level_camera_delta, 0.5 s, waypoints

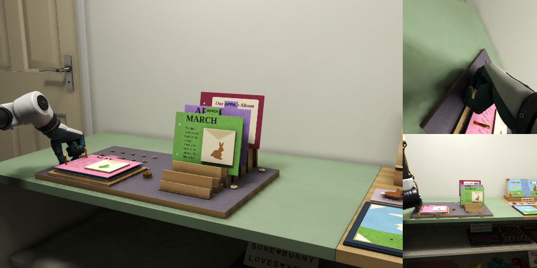R -389 384 1268, 26 96 -8, 29 0 96, 4, tips 17 32 106, 18 60 108, 7 43 69, -10 41 61, -21 40 55. Base. Camera 400, 0 23 97, 100 1 0

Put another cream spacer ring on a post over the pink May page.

R510468499500500500497t500501499i500497499m500500499r500500499l500500500 B500500500
